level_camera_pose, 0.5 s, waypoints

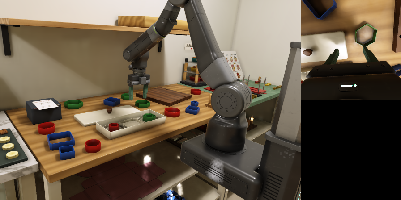R -44 340 1124, 0 100 0, 79 0 61, 77. Base. Camera 1270, 2 30 95, 100 -6 0
R489585531500600500579500561077 B500500500

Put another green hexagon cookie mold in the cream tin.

R471587576500600500583500555077
